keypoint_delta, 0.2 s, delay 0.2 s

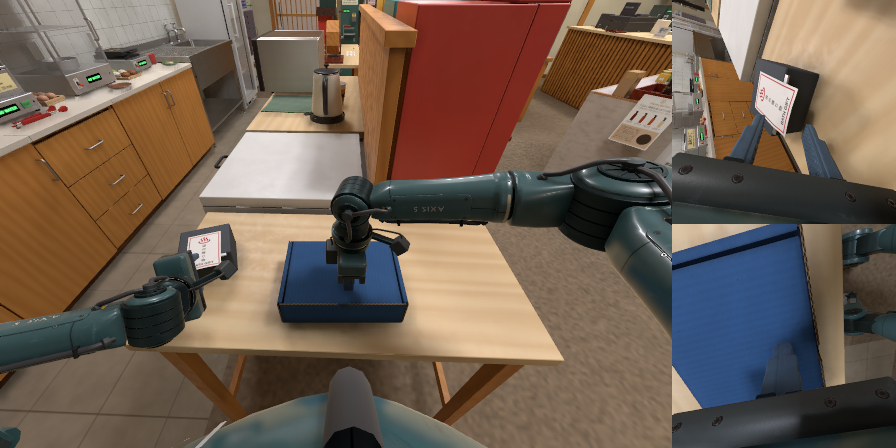R 26 449 322, -1 100 -2, -1 -2 -100, 0. L -289 428 339, -26 55 79, 17 83 -52, 46. Base. Camera 534, 0 66 75, 100 0 0

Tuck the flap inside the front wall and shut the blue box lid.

R500495500500499501500499501 L500500503 B500500500
